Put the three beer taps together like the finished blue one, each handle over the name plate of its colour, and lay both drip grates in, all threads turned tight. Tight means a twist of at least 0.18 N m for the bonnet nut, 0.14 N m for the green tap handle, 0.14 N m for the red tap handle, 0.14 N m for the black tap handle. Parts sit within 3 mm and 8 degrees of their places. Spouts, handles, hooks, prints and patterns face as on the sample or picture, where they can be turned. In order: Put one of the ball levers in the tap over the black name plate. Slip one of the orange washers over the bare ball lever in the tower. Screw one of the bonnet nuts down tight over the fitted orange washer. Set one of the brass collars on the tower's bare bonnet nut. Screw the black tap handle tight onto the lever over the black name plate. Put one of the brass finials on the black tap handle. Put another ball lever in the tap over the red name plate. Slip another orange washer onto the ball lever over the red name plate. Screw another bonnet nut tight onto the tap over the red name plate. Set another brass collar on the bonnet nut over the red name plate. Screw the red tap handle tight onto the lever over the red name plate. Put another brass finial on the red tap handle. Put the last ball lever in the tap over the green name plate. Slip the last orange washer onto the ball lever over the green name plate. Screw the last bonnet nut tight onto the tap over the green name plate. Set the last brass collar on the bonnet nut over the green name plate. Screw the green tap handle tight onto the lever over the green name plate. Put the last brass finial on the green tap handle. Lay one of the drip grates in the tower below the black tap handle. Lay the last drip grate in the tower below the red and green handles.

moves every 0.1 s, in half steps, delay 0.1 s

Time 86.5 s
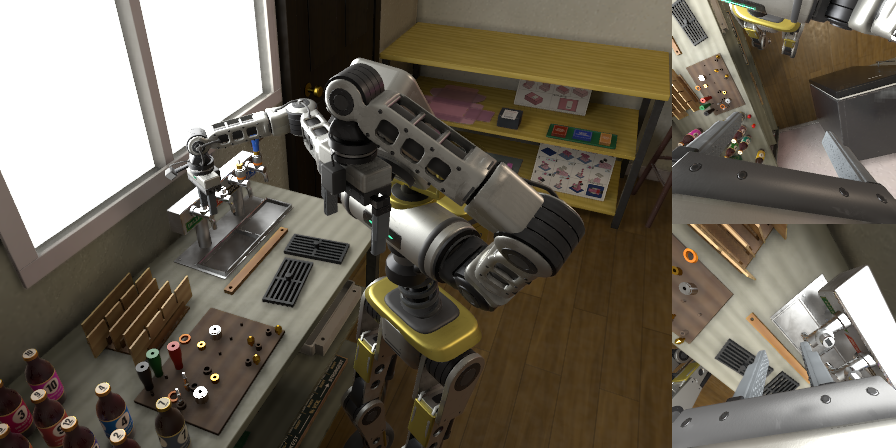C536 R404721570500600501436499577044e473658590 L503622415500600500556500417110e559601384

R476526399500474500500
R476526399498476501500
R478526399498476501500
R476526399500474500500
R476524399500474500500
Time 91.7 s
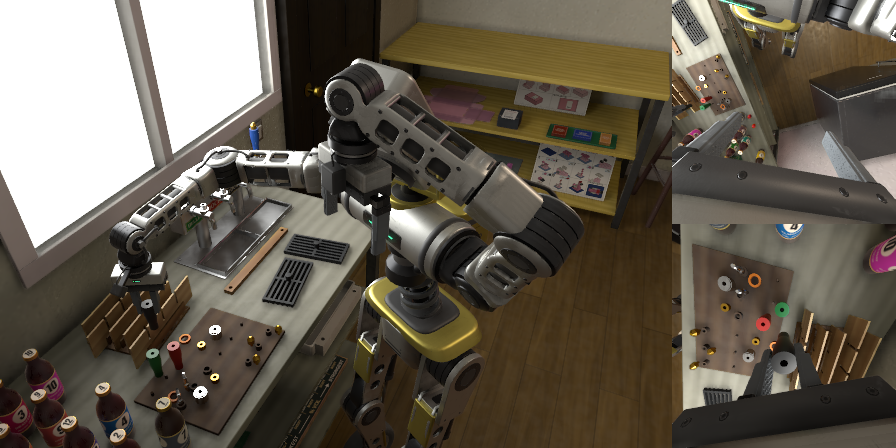C536 R385730488499600500400499493028e429665545 L503622415500600500556500417110e559601384

R523472605
R523472605
R523472605
R524472607
R526472606501498497500
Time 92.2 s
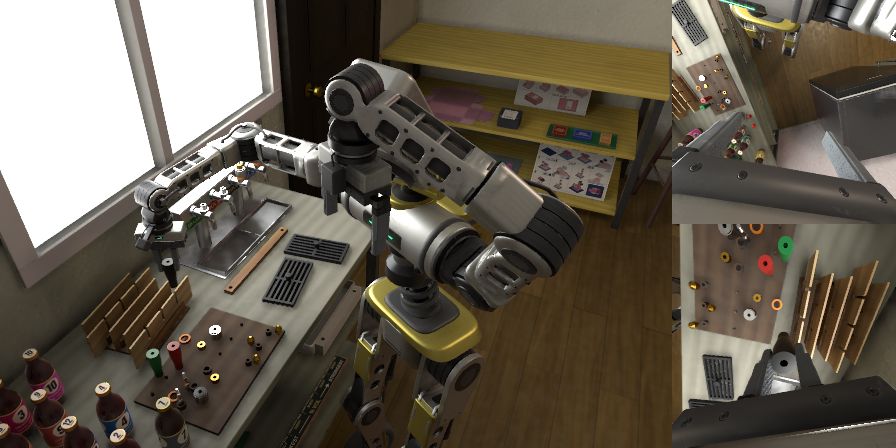C536 R391723515499600500400499493028e439662565 L503622415500600500556500417110e559601384

R525472604
R523472605
R523472605500500500500
R523470605
R523470605
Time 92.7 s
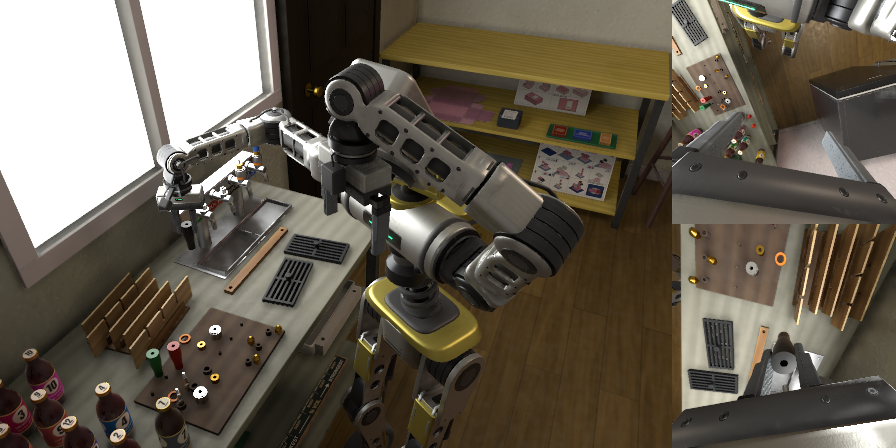C536 R398715544500600500400500492028e456660582 L503622415500600500556500417110e559601384

R524472607e559504532 Le502500499
R524472607e556508527
R525472604e550506523
R525472604
R523472605
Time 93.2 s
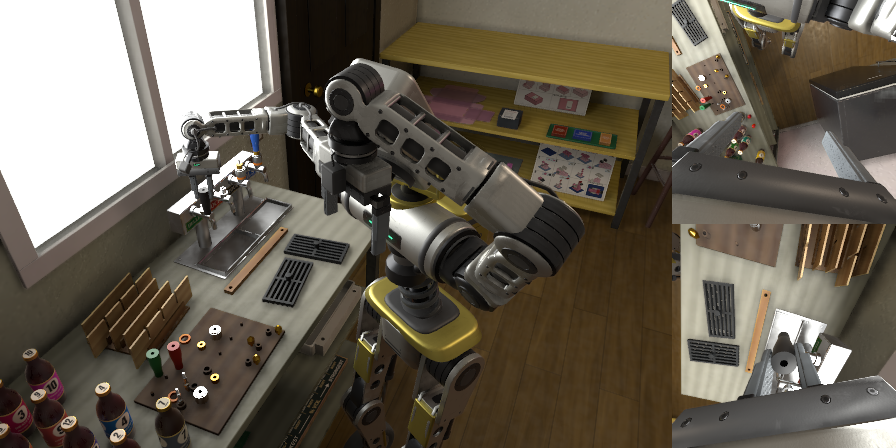C536 R404707573500600499400500492028e472660590 L503622415500600500556500417110e559601384

R523472605
R523472605
R524470607
R525470604
R523472605
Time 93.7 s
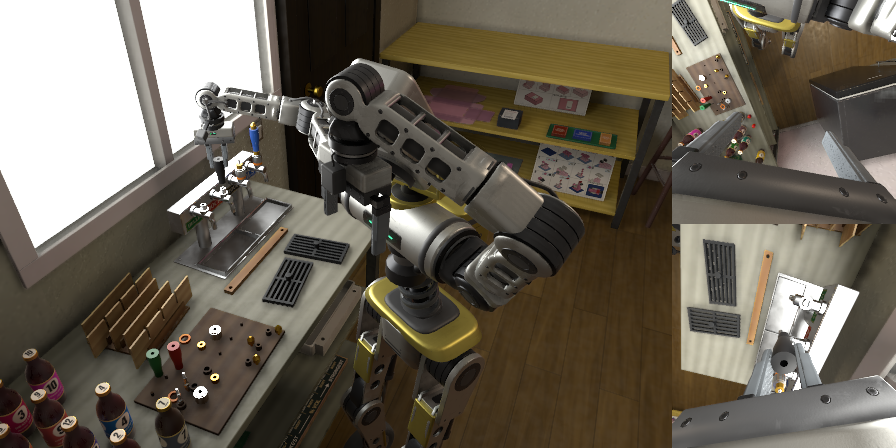C536 R411699602500600499400500492028e481659593 L503622415500600500556500417110e559601384

R523474603
R521478599
R519488585
R515498569
R508510546
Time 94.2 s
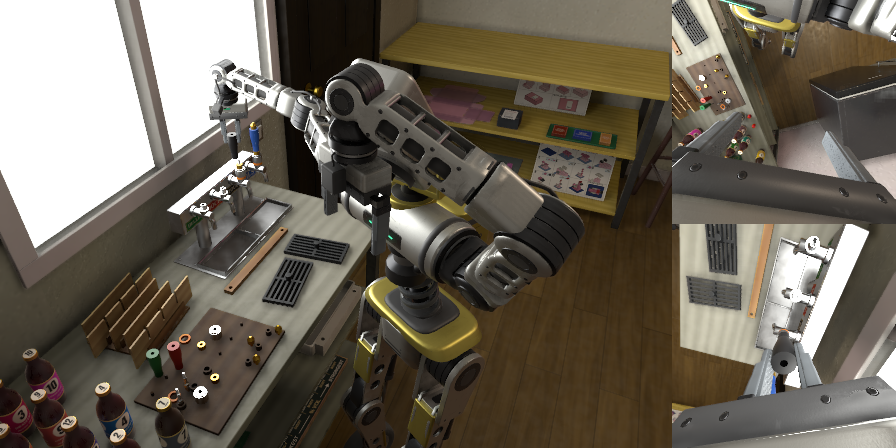C536 R417694629500600499400500492028e476655592 L503622415500600500556500417110e559601384

R503516524
R501512508
R501504502
R500500500
hold
hold
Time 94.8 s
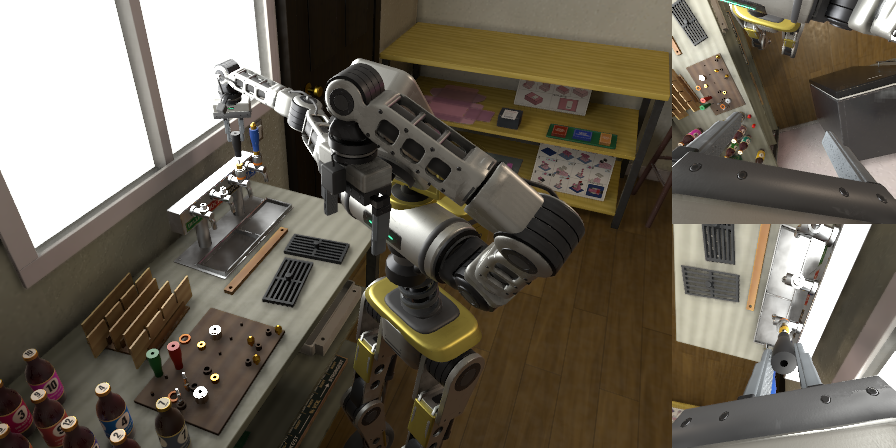C536 R418696633500600500400500492028e475656591 L503622415500600500556500417110e559601384

hold
R499502498
R499506498
R497510499500490500500
R498512501500476500500
R500512500500466500500
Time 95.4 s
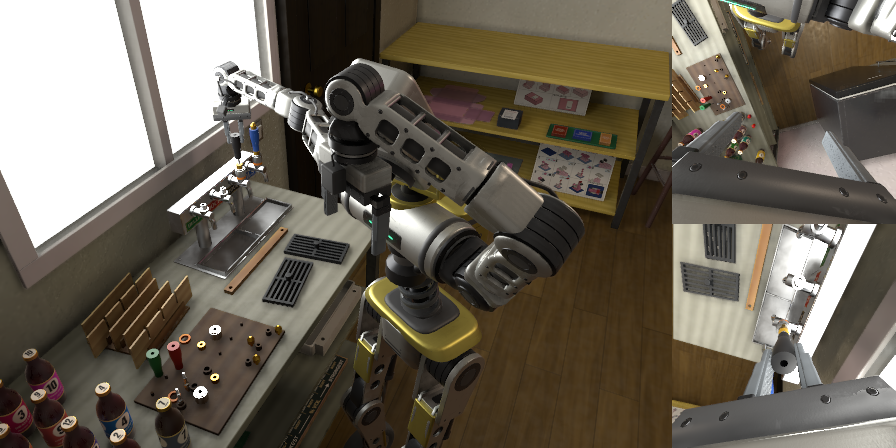C536 R417698632500600500401500484028e475656591 L503622415500600500556500417110e559601384

R502510499500462500500
R500510500500462500500
R500510500500464500500
R500512500500464500500
R500512500500462500500
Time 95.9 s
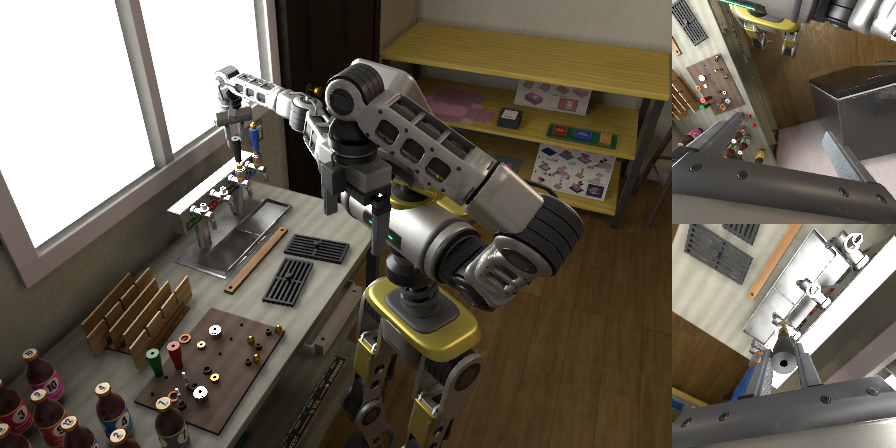C536 R418701632500600500413500451028e476656592 L503622415500600500556500417110e559601384

R500510500500462500500
R500506500500464500500e500508500
R498506501501472502500
R498506501500486500500
R498506501500496500500
